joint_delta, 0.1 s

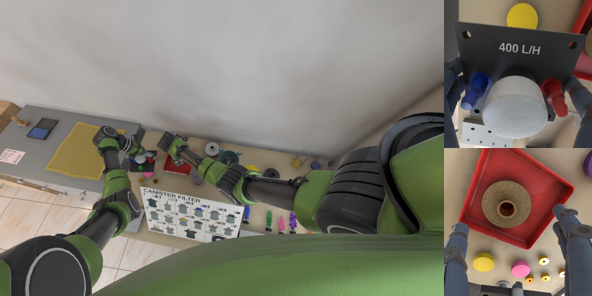R joints -38 26 55 -21 -50 -143, 553 119 98, -7 -1 -100, -98 -18 7, 104, tips 0 -70 148, 12 50 155, -12 52 154. L joints 15 22 62 35 -104 63, 563 286 111, 0 0 -100, -26 -97 0, 113, tips 0 64 146, 12 -66 147, -12 -66 147. Torso joints 759. Base. Head -14 63. Camera 97 -13 984, 44 -11 -89, -25 -97 0

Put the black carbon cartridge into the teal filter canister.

R500499501500500500522t500496498i500524491m500522492 L500499503500498502485t500455500i500536502m500536502 B500500500 E500500
